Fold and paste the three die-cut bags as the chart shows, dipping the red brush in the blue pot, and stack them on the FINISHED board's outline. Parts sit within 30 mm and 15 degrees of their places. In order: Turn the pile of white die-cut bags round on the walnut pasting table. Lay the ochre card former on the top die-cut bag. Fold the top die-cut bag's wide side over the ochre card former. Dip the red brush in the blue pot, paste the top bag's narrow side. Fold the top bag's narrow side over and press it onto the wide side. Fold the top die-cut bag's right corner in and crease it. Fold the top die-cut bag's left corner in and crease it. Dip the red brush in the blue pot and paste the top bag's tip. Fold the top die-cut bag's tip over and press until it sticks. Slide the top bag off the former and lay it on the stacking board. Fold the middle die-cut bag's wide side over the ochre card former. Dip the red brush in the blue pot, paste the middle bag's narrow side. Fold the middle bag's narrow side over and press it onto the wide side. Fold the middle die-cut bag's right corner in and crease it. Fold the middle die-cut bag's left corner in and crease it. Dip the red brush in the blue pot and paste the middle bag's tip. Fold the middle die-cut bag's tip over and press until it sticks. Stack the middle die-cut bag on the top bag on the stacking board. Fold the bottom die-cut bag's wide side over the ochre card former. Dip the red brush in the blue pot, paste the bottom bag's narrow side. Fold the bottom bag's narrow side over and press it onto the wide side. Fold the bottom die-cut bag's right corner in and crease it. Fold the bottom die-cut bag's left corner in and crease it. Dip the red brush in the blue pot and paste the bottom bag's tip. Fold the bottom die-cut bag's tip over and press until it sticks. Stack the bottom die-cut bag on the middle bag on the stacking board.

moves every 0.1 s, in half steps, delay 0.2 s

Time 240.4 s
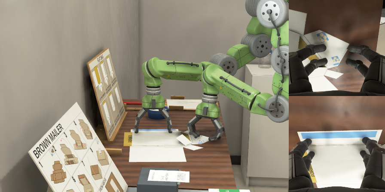C513 R506654727500600500600500503120t518432647i518568647m482569646r482432646e579592751 L556657704488599490592507462046t518532631i518470630m482470630r482529630e619612659

L501482503508500517500t500499500
Rm500496502 L497480503505500509500
L495478502t501498499
L488470503498500499500t501497498
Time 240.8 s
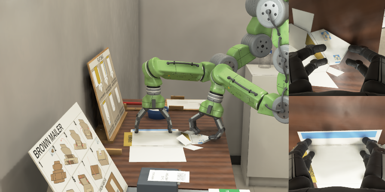C513 R506654727500600500600500503120t518432647i518568647m482569646r482432647e579592751 L555654704474596496590523463046t517532632i518470630m482470630r482529630e624611653

L482464505
L476462505497500497500t500496498
L471464502498500495500t500495498
L466468502498498495500t500494499
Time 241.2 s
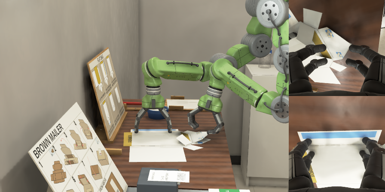C513 R506654727500600500600500503120t518432647i518568647m482568647r482431647e579591751 L553648704474596496590523462047t518533631i518470630m482470630r482529630e622611655

L462472501496498494500
Rm500498500 L457478498496496494500
Rr500502500 L453482496498492495500t500501501
L454488495498490495500t500502501
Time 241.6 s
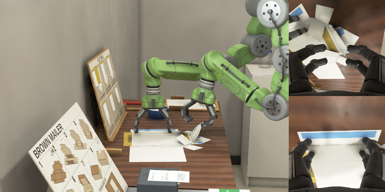C513 R506654727500600500600500503120t518432647i518568647m482568647r482431647e579591751 L547641704478597494591519462042t518528630i518470630m482470630r482529630e615611663

L456494495497492497500
Rr500502501 L453508496499492497500t500502500
Rm500497501 L451520496500492500500t500501500
L455530497501492503500
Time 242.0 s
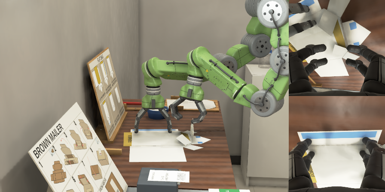C513 R506654727500600500600500503120t518432647i518568647m482568646r482432646e579592751 L537639703482598492593514467043t518529631i518470630m482470630r482529630e606609669

L461536498502492505500
L466538498501494507500
L470538498502498510500
L478538499
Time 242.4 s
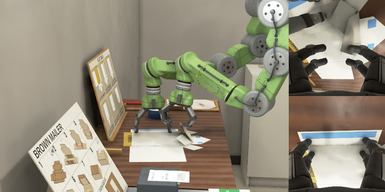C513 R506654727500600500600500503120t518432647i518568647m482568646r482432646e579592751 L527645703482598491595515473044t518530630i518470630m482470630r482529630e601610672

L493534497
Rm500497502 L514526489
L533516480
Rr500502501 L539506476
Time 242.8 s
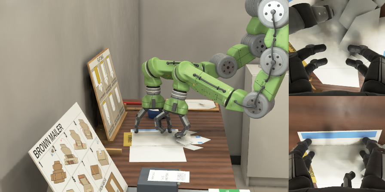C513 R506654727500600500600500503120t518432647i518568647m482568646r482432647e579592751 L522653702479597491595519474044t518530630i518470630m482470630r482529630e601612672

Rr500502501 L536502479
L521502488
L509502495t500502501
hold
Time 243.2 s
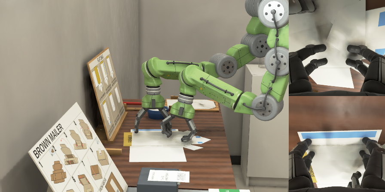C513 R506654727500600500600500503120t518432647i518568647m482568647r482432647e579591751 L529655698478597492595519474043t518529630i518470630m482470630r482529630e608613668

Rm500497500
R504506500t500503500i500498500r500503500 L502500501500502500500t500503502
R504494500t500508500i500492500m500493500r500508500 L501502503500516500500
R505484502500504500500t500511500i500488500m500488500r500512500 L501502507498530499500t500504502
R503480508500516500500t500509500i500489500m500488500r500512500 L502502510498538499500
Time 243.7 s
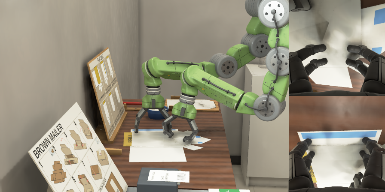C513 R506654727500600500600500503119t518433647i518568647m482568647r482432647e579592751 L530655697478597492595519474043t518529630i518470630m482470630r482529630e609613667

R501486512500530500500t500506500i500489500m500489500r500511500 L504502511499540497500t500504502
R502490514500538500500t500504500i500489500m500488500r500511500 L507502510499540497500
R502492516500538500500t500505500i500489498m500488498r500512498 L507502510499540497500
R502490516500538500500t500506499i500489493m500488493r500512493 L507502510501540498500
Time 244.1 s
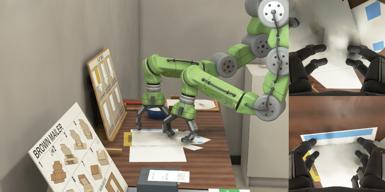C513 R506651728500600500600500492093t518445647i518554647m482554647r482446647e580591752 L529655700478598497586517452044t518529630i518470630m482470630r482529630e610613667

R502490516500538500500t500508499i500488488m500488488r500512488 L507502510500540500500t500503502
R502492514501538498500t500509497i500494493m500495493r500505493 L507502510498538499500
R502492514501538498500t500509494i500497495m500497495r500503495 L509502509499538497500
R500492515500538500500t500508493i500499498 L509502509501540498500
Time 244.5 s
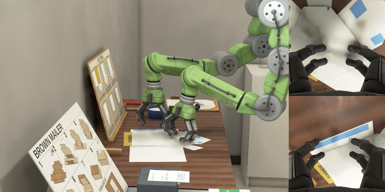C513 R506649731500600500594500467074t518451646i518541642m482540642r482460642e580590753 L530655702480598502571516432044t518530630i518470630m482470630r482529630e610612667

R502492516500538500500t500505493r500501498 L509502509501540498500
R506492511500538500500t500504495r500499500 L511502509499540497500
R508494506500538500500t500503501i500493498m500494498r500506498 L512502508499540497500
R510498502500538500500t500499501i500500499m500500499r500500499 L513502506501540498500
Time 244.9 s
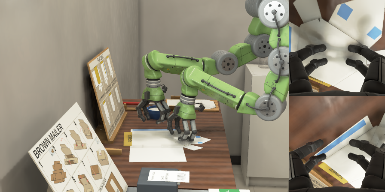C513 R506648735501600500579499439056t518463639i518535635m482535635r482465635e581588754 L532655704483598508547515413045t518530631i518470630m482470630r482529630e610612667

R512500499500538500500t500501499i500499500m500499500r500501500e508504501 L513502506501540498500
R513500495500538500500t500500497i500503501m500503501r500497501e509506500 L513502506501538498500
R513498495500538500500t500500497 L513502506499536497500t500502501
R515500496500538500500i500502500 L510504502492524494500
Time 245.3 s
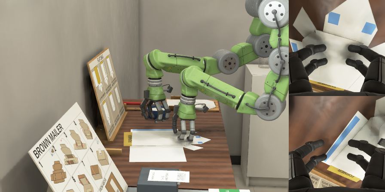C513 R508647735500600499559499419052t518465638i518533634m482533634r482467634e582588755 L534655706488599512520514403045t518531631i518470630m482470630r482529630e610612667

R515500496500538500500t500500499m500501500 L508508501485510489500
R513500495498538499500 L505510502483502488500t500502500
R512502497498538499500 L504512502483502488500
R512500497500538500500 L504516502
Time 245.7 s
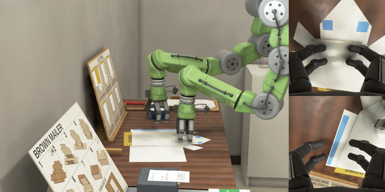C513 R511647734500600499534499406054t518465635i518535635m482534635r482465635e585588755 L536656706494600508504508400045t518531631i518470630m482470630r482529630e607611668

R514500498500534500500 L504518502497500497500t500501501
R508498497500522500500 Lt500500502i500500501
R503500499 L503516497
Lt500499502m500498501r500500502
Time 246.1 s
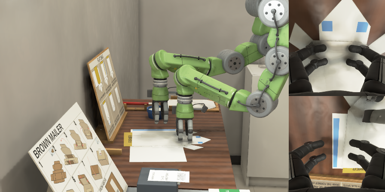C513 R513647734500600499507499400054t518465634i518535635m482535635r482465635e587588755 L536657706499600500503500400045t518532630i518470629m482471630r482530629e603610671

L503516499498500499500i500500502m500498502
hold
Lt500499502r500501502
Lt500498502r500501502
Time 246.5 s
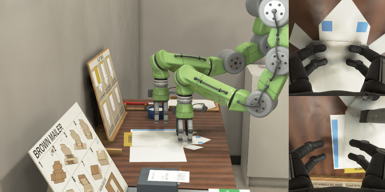C513 R514647733500600499503499400054t518465634i518535635m482535635r482465635e587588755 L536657706500600500503500400045t518531630i518470629m482471629r482530629e603610671

Lt500498503i500499503
L505518498r500501503
Lm500497503
Lt500498502m500497502
Lt500498502m500497502
Lt500497502r500502502
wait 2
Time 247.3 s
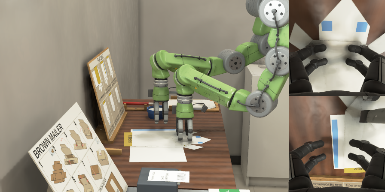C513 R514647733500600499503499400054t518465634i518535635m482535635r482465635e587588755 L536657706499600500503500400044t518530631i518470630m482470631r482529631e603610671

L504518500r500503502
L504516500t500498501
L504512500
L504510500m500496502
L505506498t500499501
Li500499502r500504502
L504506500
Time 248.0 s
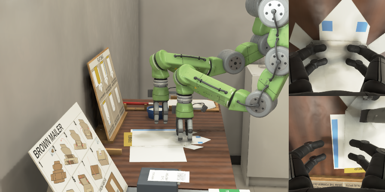C513 R513647733500600499503499400054t518465634i518535635m482535635r482465635e587588755 L536657706500600500503500400043t518529631i518470631m482470631r482529631e603610671

Lt500501500
Lr500503501
Lt500501499
Lt500501499
L503504497i500498501m500498500r500503500
hold
Lm500499500r500502500
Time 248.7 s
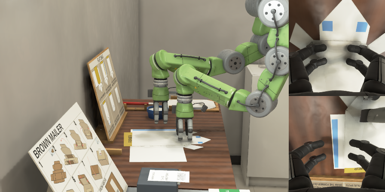C513 R513647734500600499503499400054t518465634i518535635m482535635r482465635e588588755 L536657706500600500503500400043t518529631i518470631m482469631r482530631e603610671

hold
Li500499500
Lm500501500r500500501
L504502500r500499500
hold
Li500500501m500501500
Lm500501500
Lm500502500r500499500
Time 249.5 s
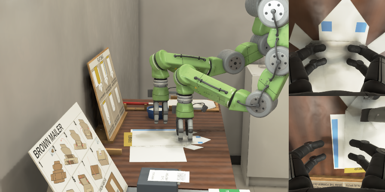C513 R513647733500600499503499400054t518465634i518535635m482535635r482465635e588588755 L536657706500600500503500400045t518530631i518469631m482469631r482531631e603610671

L502500501i500501500
Lr500499500
Lr500499500
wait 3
L503482499t500504503i500495504m500494504r500505504
L499468497t500508508i500491511m500490511r500509511
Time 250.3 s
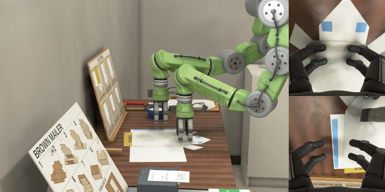C513 R513647733500600499503499400054t518465634i518535635m482535635r482465635e588588755 L536657706500600500503500400044t518530631i518470631m482470631r482530631e603610671

L490466484501500498500t500515515i500484515m500484515r500515515
L478474470500500496500t500516512i500486510m500486510r500514510
L471480463500500496500t500516506i500483505m500483505r500517505
L469480462500500496500t500515501i500486501m500486501r500515501
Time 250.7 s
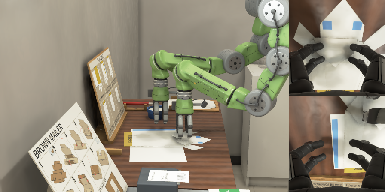C513 R513647734500600499503499400054t518465634i518535635m482535635r482465635e588588755 L536652705500600500504500400064t518539640i518459642m482459642r482541642e602609671

L469482466500498496500t500511500
L467484470500498496500m500495500r500505500
L467486472500500496500i500498500
L464486473500500496500
